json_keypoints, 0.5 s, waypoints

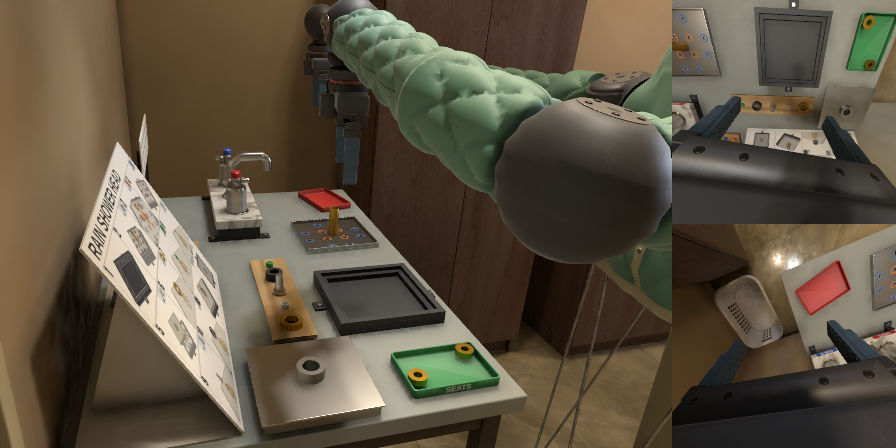R 683 -652 238, -1 4 -100, -7 100 4, 110. L 680 -20 252, 0 0 -100, 0 100 0, 110. Base. Camera 784 811 493, -10 -92 -38, -99 9 5
{"right": {"points": [684.2, -657.4, 358.1, 687.4, -717.1, 235.4, 678.9, -587.5, 241.1]}, "left": {"points": [680.6, -20.8, 371.7, 680.3, 44.6, 251.9, 680.4, -85.4, 251.4]}, "base": [0.0, 0.0, 0.000]}

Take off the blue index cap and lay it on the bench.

{"right": {"points": [698.2, -646.4, 370.9, 702.5, -711.1, 250.8, 693.2, -581.4, 251.0]}, "left": {"points": [680.5, -20.4, 371.4, 680.3, 44.8, 251.5, 680.4, -85.2, 251.3]}, "base": [0.0, -0.1, 0.000]}
